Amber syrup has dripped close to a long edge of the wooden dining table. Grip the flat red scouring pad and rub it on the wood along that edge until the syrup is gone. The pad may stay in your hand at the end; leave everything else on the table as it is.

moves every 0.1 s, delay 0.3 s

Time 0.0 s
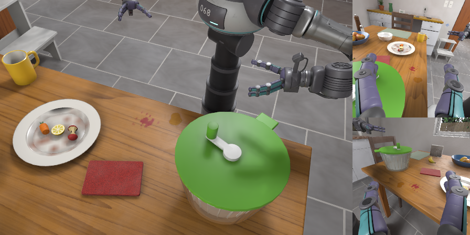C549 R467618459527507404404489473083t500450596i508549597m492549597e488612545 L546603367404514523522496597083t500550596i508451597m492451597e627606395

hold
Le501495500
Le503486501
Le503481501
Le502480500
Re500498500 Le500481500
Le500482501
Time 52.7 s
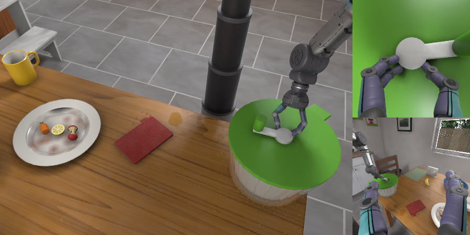C549 R467540459527507404404489472083t500450596i508549597m492549597e488534545 L568631352484586451414512549025t500518596i508479597m492484596e588540369

Lm500499500
Lt500499500
L500502499i500502500
L499502499m500499500
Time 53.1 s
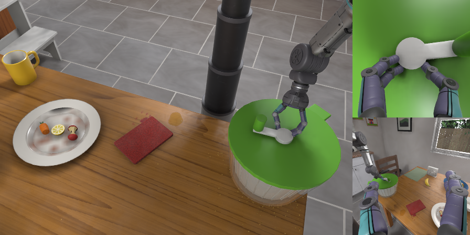C549 R467540459527507404404489472083t500450596i508549597m492549597e488534545 L568631352484586451414512549025t500518596i508479597m492485596e588540369

L498502499
L496502498i500503500
L495502497t500498500i500505500m500501500
L493502496t500497499m500502499
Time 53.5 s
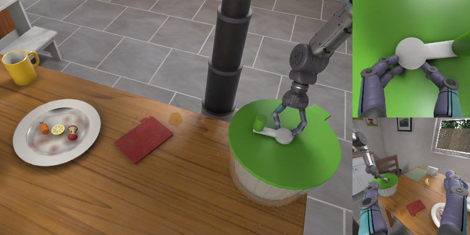C549 R467540459527507404404489472083t500450596i508549597m492549597e488534545 L568631352484586451413512549025t500518596i508479597m492484596e588540369

L492502495t500497499i500507499m500503499
L491502495t500497499
L491502495t500496499i500510499m500506499
L491502496t500493498i500512498m500508498
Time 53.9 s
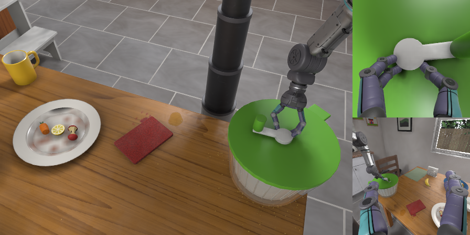C549 R468540459527507404404489472083t500450596i508549597m492549597e488534545 L567631352485586451413512548025t500516595i508476597m492483597e587541369

L491501496t500492497i500514498m500510498
L491501496
L491502496t500493498i500513498m500509498
L491502496t500497499i500510499m500506499
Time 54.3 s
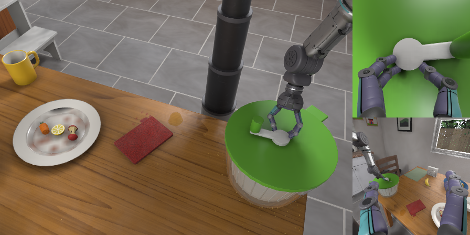C549 R468540459527507404404489473083t500450596i508549597m492549597e488534545 L565631351485586451413512548024t500515595i508476596m492482596e585541368

L492502496
L492502496
L492502496
L492502496
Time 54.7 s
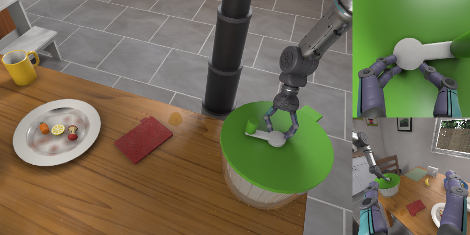C549 R468540459527507404404489472083t500450596i508549597m492549597e488534545 L562631350485586451413512548024t500515595i508476596m492483596e583541368

L492502496
L492502496
L494502497
L496502498
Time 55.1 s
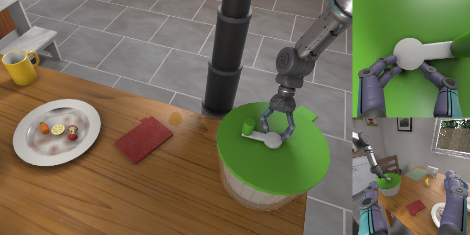C549 R468540459527507404404489472083t500450596i508549597m492549597e488534545 L560631349485586451413512548024t500516595i508477596m492483596e581541368

L497502498
hold
hold
hold
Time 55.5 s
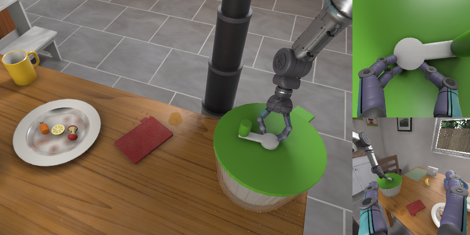C549 R468540459527507404404489472083t500450596i508549597m492549597e488534545 L558631348485586451413512548024t500516595i508477596m492484596e580541368

hold
hold
hold
hold
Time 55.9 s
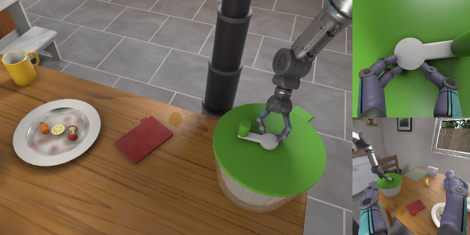C549 R468540459527507404404489472083t500450596i508549597m492549597e488534545 L558631348484586451413512548024t500516595i508477596m492484596e580541368

hold
hold
hold
hold
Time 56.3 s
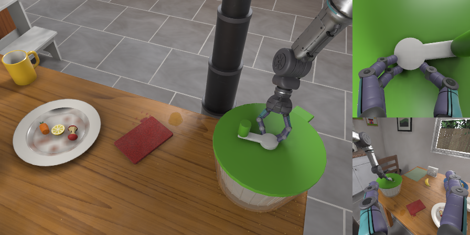C549 R468540459527507404404489472083t500450596i508549597m492549597e488534545 L558631348484586451413512548024t500516595i508477596m492484596e580541368

L498502499
L497502499
L495502498
L494502498
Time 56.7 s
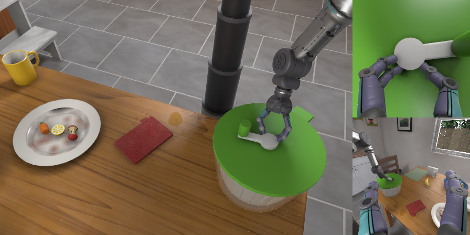C549 R468540459527507404404489472083t500450596i508549597m492549597e488534545 L558631348484586451413512548024t500516595i508477596m492484596e580541368

L493502497
L493502497
L493502497
L493502497
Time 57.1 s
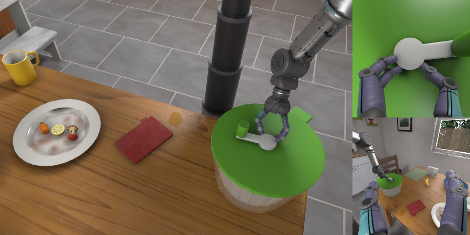C549 R468540459527507404404489472083t500450596i508549597m492549597e488534545 L556631348485586451413512548024t500516595i508477596m492484597e578541368

L493502498
L493502498
L494502497
L493502497
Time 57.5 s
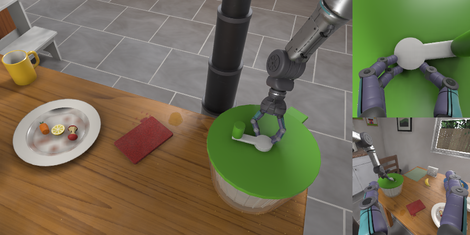C549 R468540459527507404404489472083t500450596i508549597m492549597e488534545 L554631347484586451413512549024t500516595i508477596m492484596e576541368

L493502497
L494502498
L494502498
L494502498m500503499
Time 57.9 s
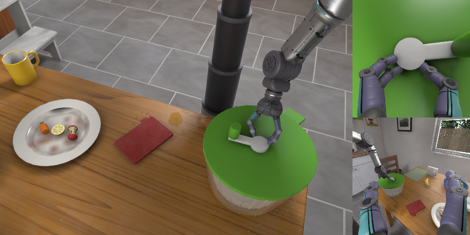C549 R468540459527507404404489472083t500450596i508549597m492549597e488534545 L552631346484586451413512549024t500516595i508477596m492484596e575542368

L494502498t500496499i500508499
L494502498
L494502498
L494502498
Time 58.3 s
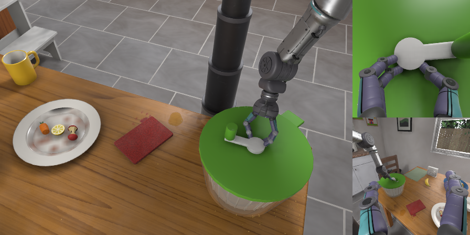C549 R468540459527507404404489472083t500450596i508549597m492549597e488534545 L549631345484586451414512549024t500516595i508477596m492485596e573542368

L494501497
L494501497t500495499i500509499m500504499
L494502498
L494502498
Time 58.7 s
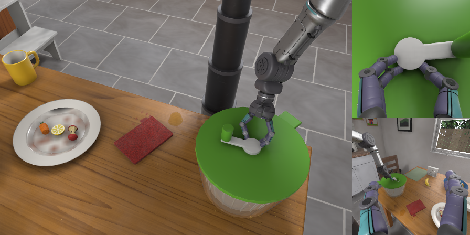C549 R468540459527507404404489472083t500450596i508549597m492549597e488534545 L547631345484586451413512549024t500516595i508477596m492485596e571542368

L494501498
L493502498t500496499i500508499m500502500
L494502497t500497499
L494502497
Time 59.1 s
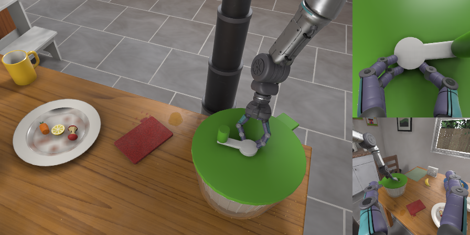C549 R468540459527507404404489472083t500450596i508549597m492549597e488534545 L545631344484586451413512549023t500516595i508477596m492485596e569542369

L494502498t500498500i500507500m500501500
L494501498
L494502497
L494502498t500498500i500506500
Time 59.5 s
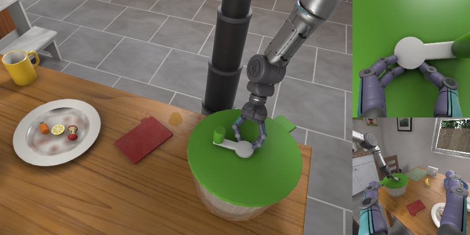C549 R468540459527507404404489472083t500450596i508549597m492549597e488534545 L542631343484586451413512549023t500516595i508478596m492486596e567542369

L495502498t500499500i500505500m500499500
L495502497t500501500
L494502497i500504500m500498501
L494502498
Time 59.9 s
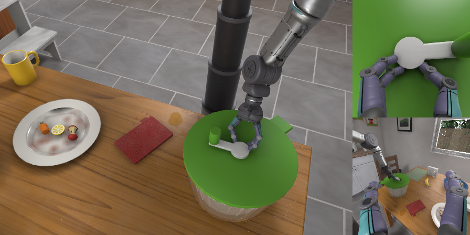C549 R468540459527507404404489472083t500450596i508549597m492549597e488534545 L540631342484586451413512549023t500516596i508478597m492486596e565542369

L494502498i500505500m500499500
L495502498t500498500i500506500m500501500
L495502499
L496502499
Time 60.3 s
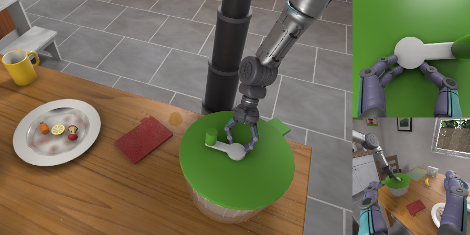C549 R468540459527507404404489472083t500450596i508549597m492549597e488534545 L538631341484586451413512549024t500517595i508478597m492485596e563543370

hold
L499502499
L499502500t500501500i500505499
Lm500499500
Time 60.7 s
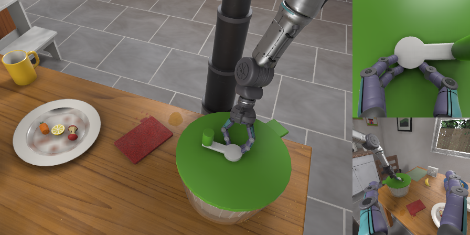C549 R467540459527507404404489472083t500450596i508549597m492549597e488534545 L536631341484586451413512549023t500516596i508478597m492485596e562543370

L500502500i500504499
hold
hold
Lt500499500i500505500
